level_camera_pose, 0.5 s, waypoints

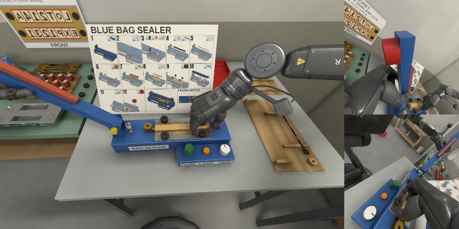R 94 360 237, 0 100 0, -97 0 -25, 18, tips 15 23 125, 16 69 126, 6 43 74, -10 41 64, -21 39 59. L -292 204 246, 98 17 4, 4 0 -100, 16, tips 15 -24 124, 15 -66 126, 6 -45 62, -10 -43 55, -22 -41 51. Base. Head -4 40. Camera 447, 1 77 64, 100 -1 0
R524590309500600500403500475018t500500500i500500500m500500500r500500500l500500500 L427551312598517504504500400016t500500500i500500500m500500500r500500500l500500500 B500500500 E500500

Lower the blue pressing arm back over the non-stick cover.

R523590309500600500489500401018r500499501l500500501 L427551312598518503504499400001t501485496i502515496l501501501 E502499
